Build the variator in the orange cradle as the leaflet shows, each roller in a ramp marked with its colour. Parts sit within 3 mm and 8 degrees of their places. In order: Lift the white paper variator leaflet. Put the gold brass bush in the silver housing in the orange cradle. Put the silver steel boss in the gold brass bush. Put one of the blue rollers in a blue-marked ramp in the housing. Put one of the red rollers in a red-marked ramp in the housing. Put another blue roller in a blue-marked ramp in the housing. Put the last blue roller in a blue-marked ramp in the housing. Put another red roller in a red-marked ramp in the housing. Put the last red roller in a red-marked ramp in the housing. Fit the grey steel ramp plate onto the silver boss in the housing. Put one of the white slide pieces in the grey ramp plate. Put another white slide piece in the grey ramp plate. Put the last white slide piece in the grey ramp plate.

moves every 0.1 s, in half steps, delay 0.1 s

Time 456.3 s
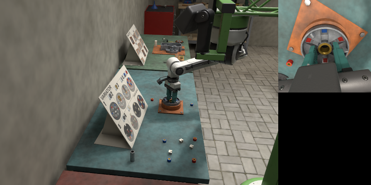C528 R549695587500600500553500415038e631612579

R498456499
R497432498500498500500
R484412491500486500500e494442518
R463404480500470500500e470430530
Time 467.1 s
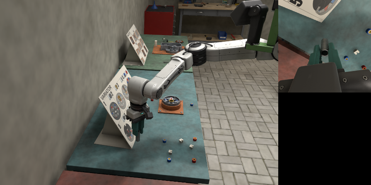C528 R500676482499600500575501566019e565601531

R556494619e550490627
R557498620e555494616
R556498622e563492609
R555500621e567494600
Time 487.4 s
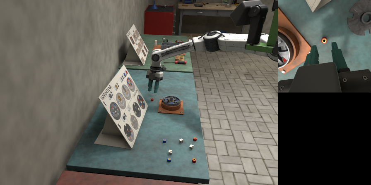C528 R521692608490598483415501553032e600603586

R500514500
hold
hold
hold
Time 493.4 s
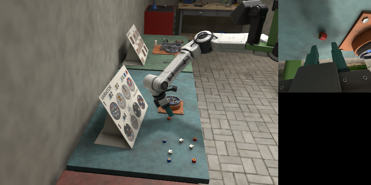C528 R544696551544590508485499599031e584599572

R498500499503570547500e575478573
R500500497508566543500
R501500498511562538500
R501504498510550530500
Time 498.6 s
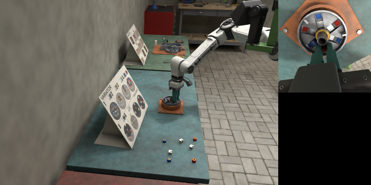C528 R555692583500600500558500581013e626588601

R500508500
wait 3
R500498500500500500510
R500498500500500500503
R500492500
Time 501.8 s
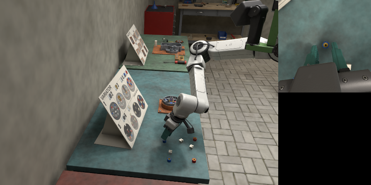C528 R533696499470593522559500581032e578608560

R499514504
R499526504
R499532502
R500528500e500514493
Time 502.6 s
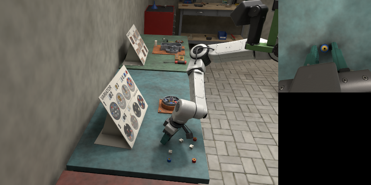C528 R532704500470593522559500581032e579613559

R503500500502500501468
hold
hold
hold
hold
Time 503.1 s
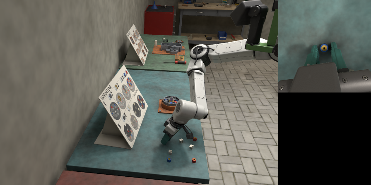C528 R533704500469592522558500581025e579613559

hold
hold
hold
R500486500
R502470501498500496500
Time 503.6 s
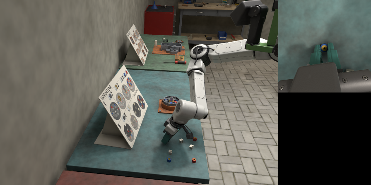C528 R533704500469592522559500581016e579613559

R512452511493498490500
R528442523486498479500e519448552
R546452545474498461500e539444574
R566472559462498444500e556458582
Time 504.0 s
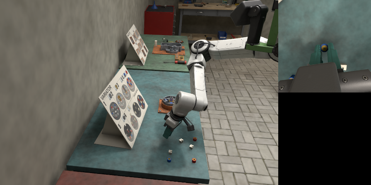C528 R535695502476596517558500582016e581606565

R579488569455498434500
R586496572453498430500
R588500573451498429500
R586502572451498429500
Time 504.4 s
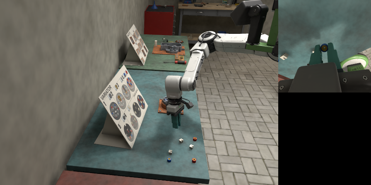C528 R550692516519597488556499583016e593601581

R581512565454498431500
R571524558458498439500
R555538543469498454500
R534544528482498471500
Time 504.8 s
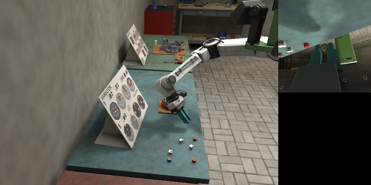C528 R567694530560570460555500583016e601613583

R519538512492498487500
R508526503498498496500
R502514501
hold
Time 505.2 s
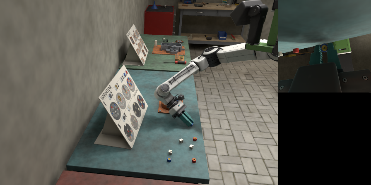C528 R571701534569557455554500584016e600621579

R500500500
hold
hold
R500500500500500500510
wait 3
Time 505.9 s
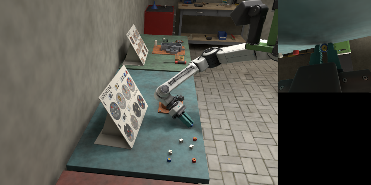C528 R571703534569558456554500584016e600622579

hold
hold
R500492500e498490503
R500480500e498482509
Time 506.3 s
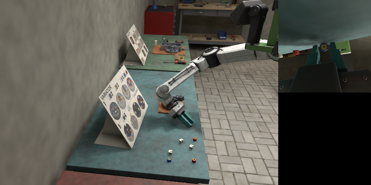C528 R571703534569558456554500584026e600622579

R500470500502498501500
R500468500502492504500
R500474500506478512500
R502486501510462520500
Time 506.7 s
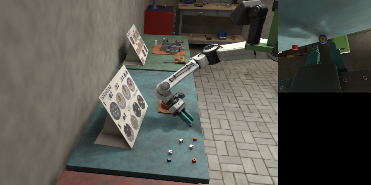C528 R571698534569559458552500585026e600617581

R500496500511448528505
R500500500510436537500e480454500
R500500500506430542500
R500498500502430544500
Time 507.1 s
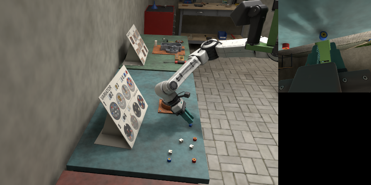C528 R571696534565575487519500598026e596610581

R500498500495430544500
R499498502490430543500
R499500502484430541500e534478531
R500500500480430540500
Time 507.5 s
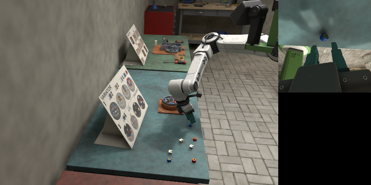C528 R571696534538592513467501595031e599603585

R500500500476432535500
R500500500474438528500
R498504499476450522500e554494531
R500508500484466515500
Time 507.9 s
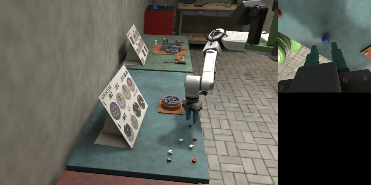C528 R571696534508599508426501568031e610600593

R500508500491482508500
R499504502496492502500
hold
hold
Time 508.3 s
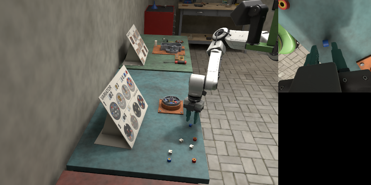C528 R571697534500600500416500554031e616600596

hold
R499510502500502500496
R497520500500504500500
R497524500
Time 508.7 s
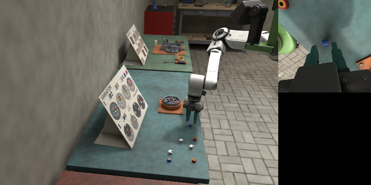C528 R571698534500600500416500554031e616600596

R500520500
R500512500
R500506500
hold
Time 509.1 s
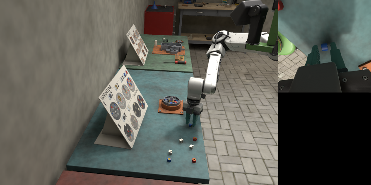C528 R570702534500600500417500555027e616604595

hold
R501498498500500500473
hold
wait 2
R500500500
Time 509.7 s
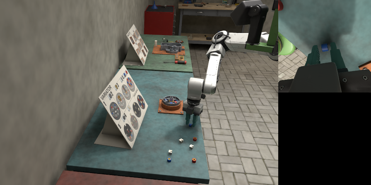C528 R570702534500600500417500555026e616604595

hold
hold
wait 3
R500488500
R500470500
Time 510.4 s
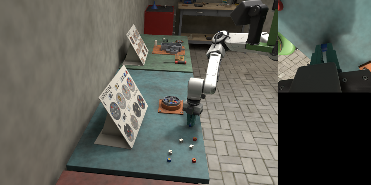C528 R570702534500600500417500555013e616604595

R500444500
R499422502e500436510
R499410502
R499412504500502500500
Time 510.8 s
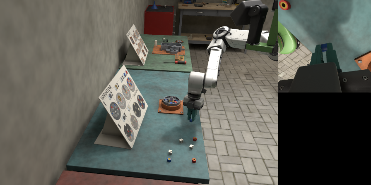C528 R570692534500600500417500555013e616596597

R496430522500508500500
R489454544500514500500
R479478574500520500500
R473492597500528500500e544478515
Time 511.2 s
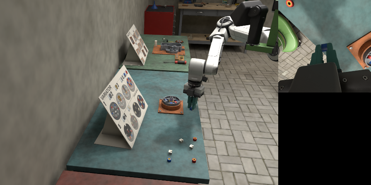C528 R569677539500600500420500560013e620584599

R471500613500532500500e540480513
R469500619500534500500e540488513
R467500620502534501500e533498510
R469500619502534501500e521502506
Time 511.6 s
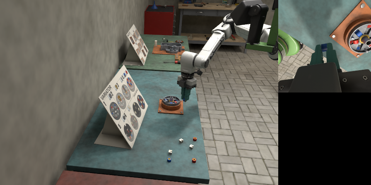C528 R564676558500600500432500573013e629580602

R471502608500532500500
R477512595500528500500
R483528567502520501500
R488540543503512500500
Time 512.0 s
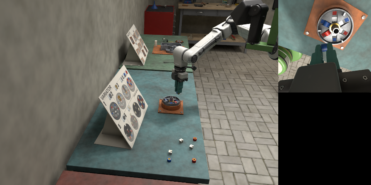C528 R557678584500600499454501589013e633582603

R493550520503506500500
R498552506e492532497
R501540498e497522498
R500524500e494514498
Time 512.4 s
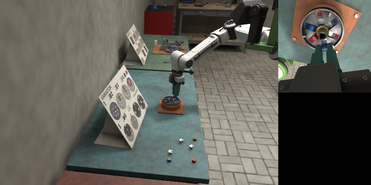C528 R555687590500600500459500591013e631589603

hold
R501502498
hold
hold
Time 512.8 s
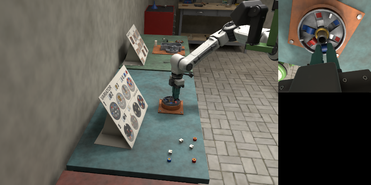C528 R555691590500600501459499591013e630591602

hold
R498502499497502500500
R500506497497506500500
R500508497500508500500
R500508497
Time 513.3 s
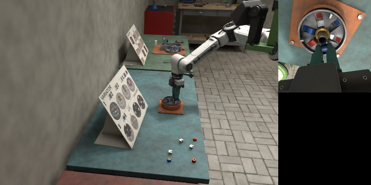C528 R555691590500600499461500592013e630592602

R498508499
R500508500
R502508501
hold
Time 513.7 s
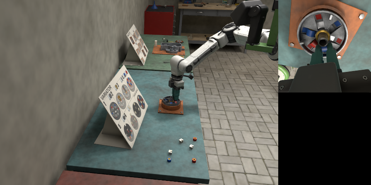C528 R555693589500600500463500593013e630593602

R500500500
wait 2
R500500500500500500510
R500500500500500500503
R501498498
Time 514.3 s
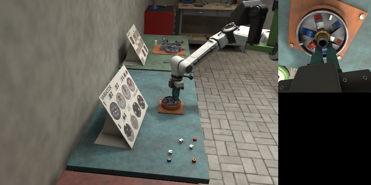C528 R555694590500600500463500593013e630594602

R501486498
R500470500
R500450500e505466504
R499438492499498502500e506456505
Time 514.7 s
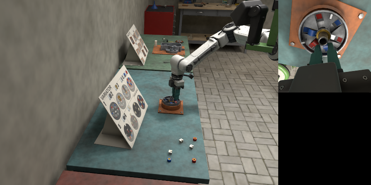C528 R555691589500600500463500593016e630592602

R496448472499496502500e502462501
R493466450498492503516
R488486419496488505500
R483496395496486509500
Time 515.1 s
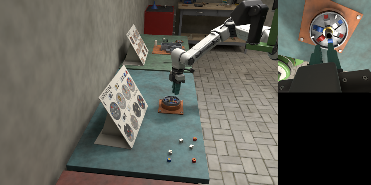C528 R554681584498600499460500592016e631585603

R479498382494484511500e467514490
R479498377494482511500e458514486
R481500376494482508500e453522483
R481500376493482510500e448524479
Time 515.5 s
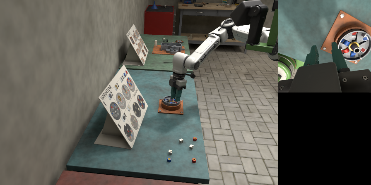C528 R550680560492600496450500586032e624587601

R479500377493482510500
R482500377493482510500
R481498376493482510500
R479500377493484510500e437528461
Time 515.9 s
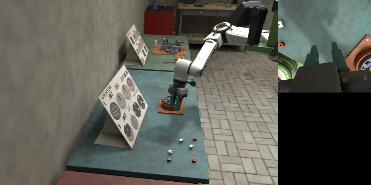C528 R546680534487599489439500579032e613593596

R479500377492484507500e433530453
R481500376492482507500e434532448
R481508376491482508500e437540443
R481516376491482508500e441542441
